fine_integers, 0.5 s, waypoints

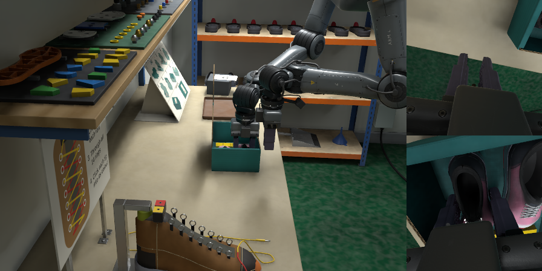R 343 82 33, 0 0 -100, 100 8 0, 44. L 266 229 141, 0 0 -100, 9 -100 0, 19. Base. Camera 330 1507 739, 10 -91 -41, -99 -12 1
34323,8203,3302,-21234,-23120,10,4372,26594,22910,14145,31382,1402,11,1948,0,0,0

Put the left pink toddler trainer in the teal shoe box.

34403,8088,2779,-21243,-23107,-40,5670,27267,23196,14447,31311,-926,154,5648,-6,5,-1
